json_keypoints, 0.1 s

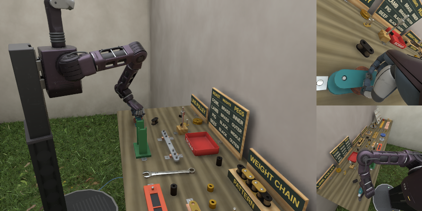R 414 -80 36, 0 0 -100, 57 -83 0, 7, tips 14 25 90, 15 51 91, 5 38 52, -9 36 47, -18 35 43. Base. Camera -120 -1154 593, 49 79 -37, 85 -53 0
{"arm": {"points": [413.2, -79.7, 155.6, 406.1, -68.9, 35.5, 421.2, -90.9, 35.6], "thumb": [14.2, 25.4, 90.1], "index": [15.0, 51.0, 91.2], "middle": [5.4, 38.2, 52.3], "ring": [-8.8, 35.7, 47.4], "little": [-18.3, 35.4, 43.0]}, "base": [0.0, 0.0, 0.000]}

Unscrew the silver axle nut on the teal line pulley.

{"arm": {"points": [413.9, -80.1, 154.2, 404.3, -75.6, 34.3, 422.2, -84.4, 34.2], "thumb": [15.2, 35.4, 85.5], "index": [17.0, 41.6, 85.6], "middle": [5.4, 38.2, 52.2], "ring": [-9.0, 35.9, 47.1], "little": [-18.0, 35.5, 43.1]}, "base": [-0.1, -0.2, 0.000]}
